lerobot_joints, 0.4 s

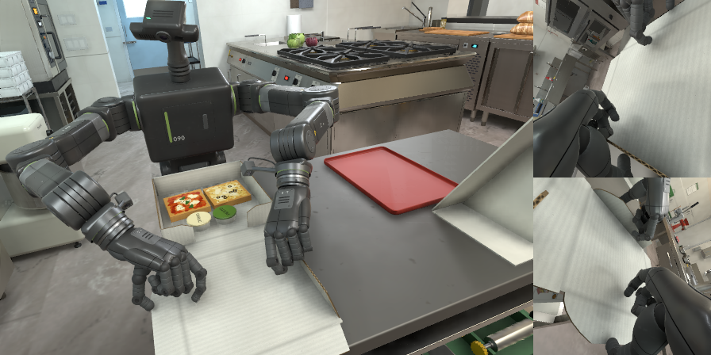R joints 100 27 -79 55 104 -53 -55, 741 -132 858, 35 1 -94, 32 94 13, 42, tips 13 7 117, 15 84 116, 6 44 74, -10 40 66, -21 39 60. L joints 108 21 -93 63 79 -47 -1, 746 77 867, 28 12 -95, -71 69 -12, 30, tips 10 -15 107, 17 -76 107, 6 -44 75, -10 -40 66, -21 -39 59. Torso joints 145. Base. Camera 1168 -99 1279, -85 28 -46, 34 94 -6
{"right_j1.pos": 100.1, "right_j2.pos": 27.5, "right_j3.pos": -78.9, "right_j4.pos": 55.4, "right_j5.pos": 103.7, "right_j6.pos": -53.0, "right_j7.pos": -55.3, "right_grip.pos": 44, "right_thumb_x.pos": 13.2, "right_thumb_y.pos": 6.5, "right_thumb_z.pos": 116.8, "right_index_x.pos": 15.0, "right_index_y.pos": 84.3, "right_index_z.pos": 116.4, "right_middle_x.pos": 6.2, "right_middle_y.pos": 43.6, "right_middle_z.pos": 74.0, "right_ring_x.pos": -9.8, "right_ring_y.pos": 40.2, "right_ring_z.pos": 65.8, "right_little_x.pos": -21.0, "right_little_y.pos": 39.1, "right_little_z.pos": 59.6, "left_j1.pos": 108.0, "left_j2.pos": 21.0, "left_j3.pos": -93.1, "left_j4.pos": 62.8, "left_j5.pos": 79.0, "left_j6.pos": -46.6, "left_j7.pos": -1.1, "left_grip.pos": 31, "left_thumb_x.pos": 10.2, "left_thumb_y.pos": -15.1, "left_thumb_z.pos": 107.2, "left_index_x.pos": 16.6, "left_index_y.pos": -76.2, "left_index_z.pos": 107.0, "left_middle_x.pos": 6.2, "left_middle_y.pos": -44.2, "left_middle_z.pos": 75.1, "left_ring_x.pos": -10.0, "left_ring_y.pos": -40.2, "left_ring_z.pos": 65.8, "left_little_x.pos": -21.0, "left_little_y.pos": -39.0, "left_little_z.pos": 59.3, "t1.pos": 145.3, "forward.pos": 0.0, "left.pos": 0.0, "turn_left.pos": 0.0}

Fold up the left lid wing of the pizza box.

{"right_j1.pos": 100.1, "right_j2.pos": 26.7, "right_j3.pos": -78.7, "right_j4.pos": 55.1, "right_j5.pos": 104.0, "right_j6.pos": -52.6, "right_j7.pos": -54.9, "right_grip.pos": 28, "right_thumb_x.pos": 19.4, "right_thumb_y.pos": 18.1, "right_thumb_z.pos": 112.6, "right_index_x.pos": 15.4, "right_index_y.pos": 83.5, "right_index_z.pos": 116.4, "right_middle_x.pos": 6.2, "right_middle_y.pos": 43.6, "right_middle_z.pos": 74.6, "right_ring_x.pos": -9.9, "right_ring_y.pos": 40.2, "right_ring_z.pos": 66.2, "right_little_x.pos": -21.4, "right_little_y.pos": 39.1, "right_little_z.pos": 60.0, "left_j1.pos": 107.4, "left_j2.pos": 20.2, "left_j3.pos": -92.9, "left_j4.pos": 62.3, "left_j5.pos": 78.5, "left_j6.pos": -45.9, "left_j7.pos": 0.7, "left_grip.pos": 15, "left_thumb_x.pos": 21.3, "left_thumb_y.pos": -20.3, "left_thumb_z.pos": 102.8, "left_index_x.pos": 16.7, "left_index_y.pos": -76.2, "left_index_z.pos": 107.0, "left_middle_x.pos": 6.3, "left_middle_y.pos": -43.3, "left_middle_z.pos": 74.6, "left_ring_x.pos": -10.1, "left_ring_y.pos": -40.2, "left_ring_z.pos": 65.9, "left_little_x.pos": -20.4, "left_little_y.pos": -39.0, "left_little_z.pos": 59.6, "t1.pos": 144.5, "forward.pos": 0.0, "left.pos": 0.0, "turn_left.pos": 0.0}
